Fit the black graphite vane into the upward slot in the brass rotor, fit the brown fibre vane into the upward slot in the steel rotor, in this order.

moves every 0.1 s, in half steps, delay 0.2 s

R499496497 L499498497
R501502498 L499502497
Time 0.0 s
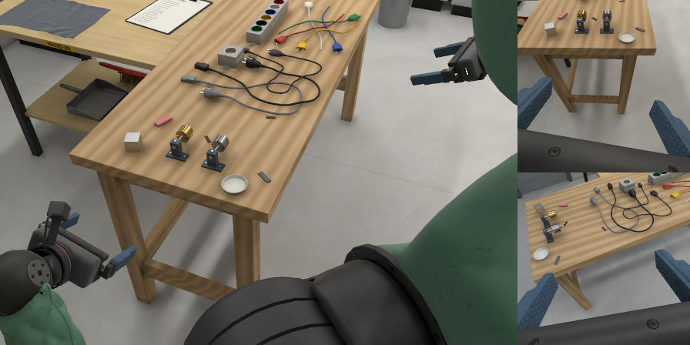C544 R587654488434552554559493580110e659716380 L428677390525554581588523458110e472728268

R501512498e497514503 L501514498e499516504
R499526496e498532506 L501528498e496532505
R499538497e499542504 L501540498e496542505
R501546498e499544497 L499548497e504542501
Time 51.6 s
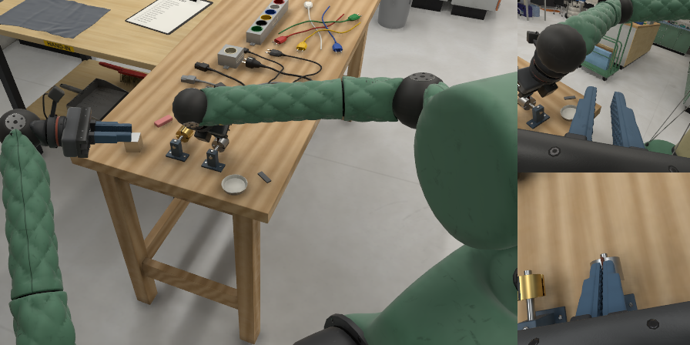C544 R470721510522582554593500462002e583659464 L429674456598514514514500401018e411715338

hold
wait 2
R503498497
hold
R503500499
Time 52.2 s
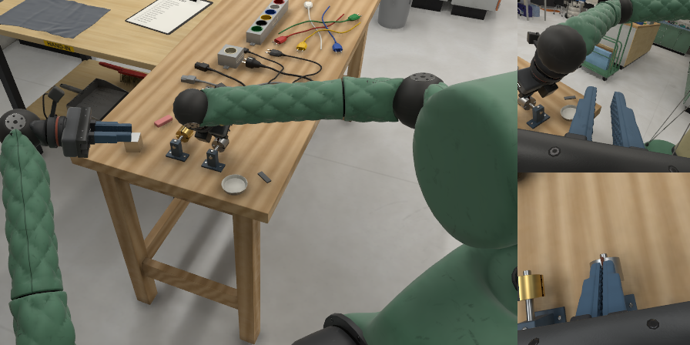C544 R470721510521582554593500462002e584659464 L429674456598514514514500401018e411715338

hold
hold
hold
R503498497496500501500
R503498497490500503500
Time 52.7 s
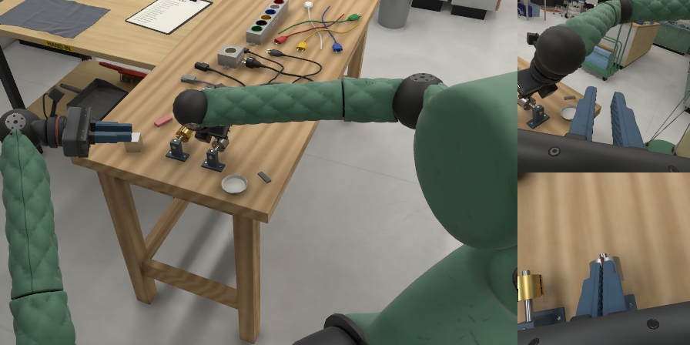C544 R470722510522582554593500462002e584660463 L429674456598514514514500401018e411715338

R503498499490500505500
R503498499492500504500
hold
hold
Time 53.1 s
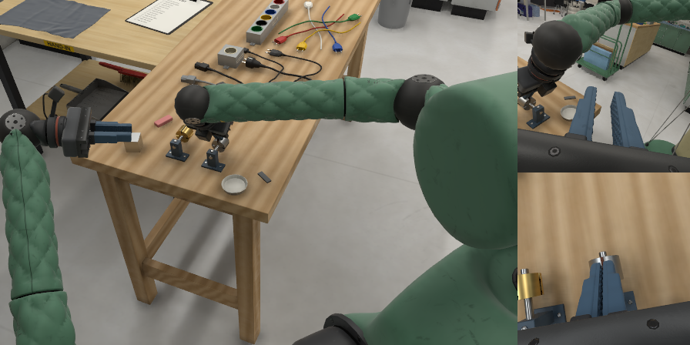C544 R470722510519585549593500462002e584660464 L429674456598514514514500401018e411715338

hold
R504496501
hold
R503496499500500500516
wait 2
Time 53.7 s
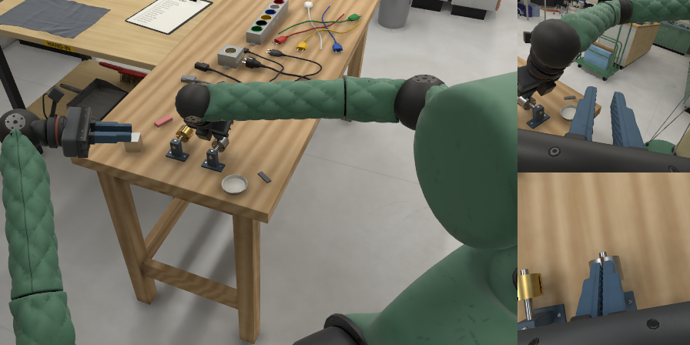C544 R470722510519586548593500462002e585660464 L429674456598514514514500401018e411715338

hold
hold
hold
R504478499499500502540
R506456496499500502540
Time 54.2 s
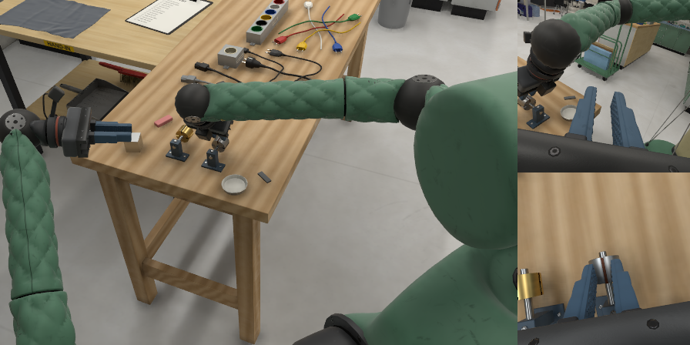C544 R470722510519586548593500463018e584660463 L429674456598514514514500401018e411715338

R510438491500500500521
R514430484
R520422479
R524424474
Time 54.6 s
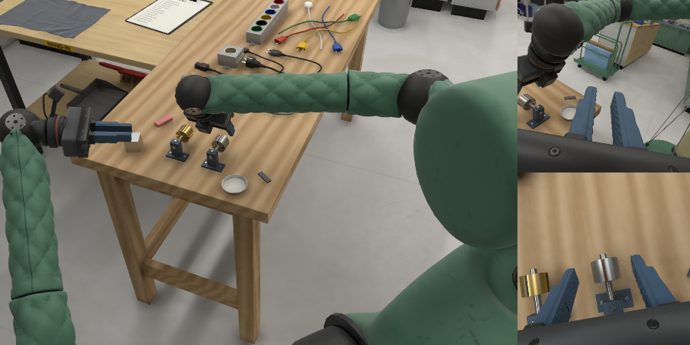C544 R471714509519586548593500463060e586657465 L429674456598514514514500401018e411715338

R525428470
R527434471
R524448474e508464507
R520460477e504452508
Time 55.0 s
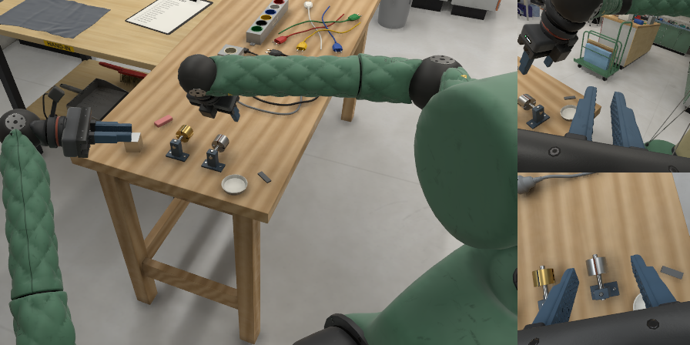C544 R475698504519586548593500463060e592650467 L429674456598514514514500401018e411715338

R517468482e501468504
R510482489e496492501
R506492494
hold
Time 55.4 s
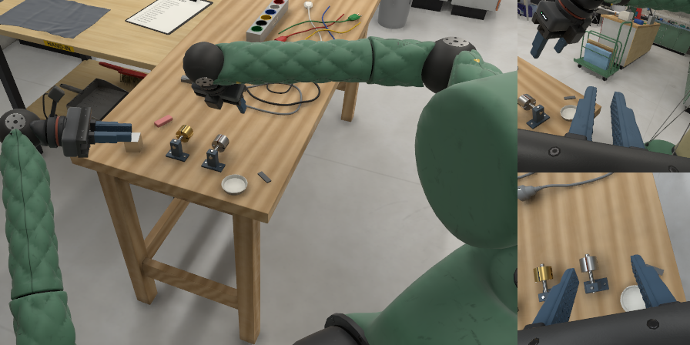C544 R479689499519586548593500463060e596641469 L429674456598514514514501401018e411715338

R503496499
hold
hold
hold
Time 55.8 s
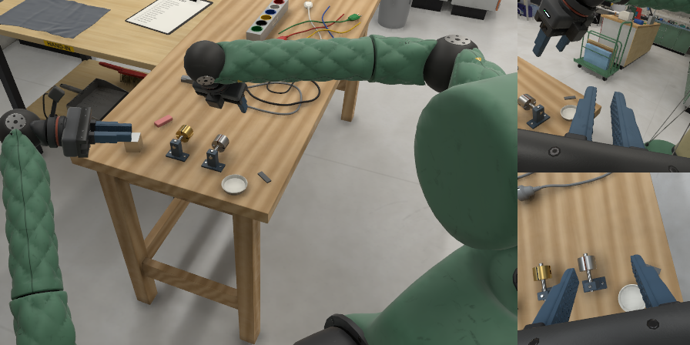C544 R480689499519586548593500463060e596641469 L429674456598514514514500401018e411715338

hold
hold
hold
hold
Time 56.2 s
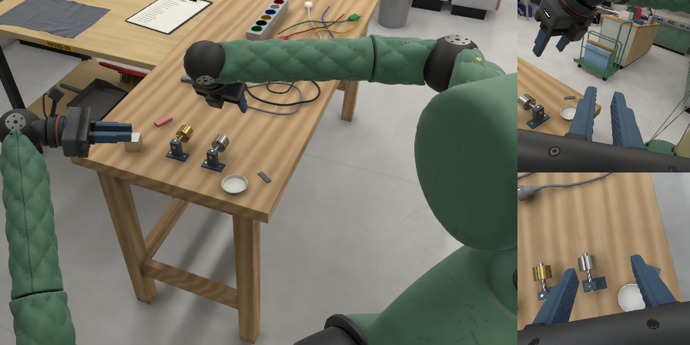C544 R480688499519586548593500463060e596641469 L429674456598514514514500401018e411715338

hold
hold
hold
hold
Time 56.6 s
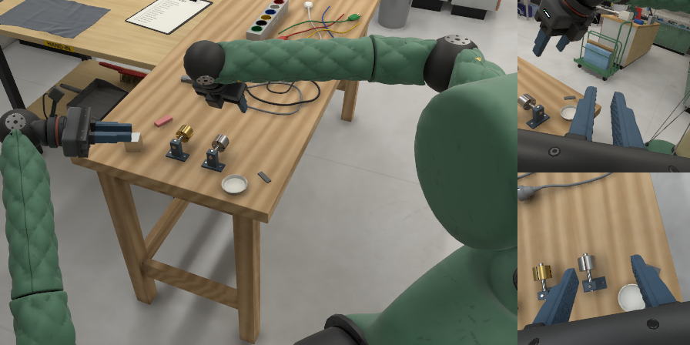C544 R480688499519586548593500463060e596641469 L429674456598514514514500401018e411715338

done
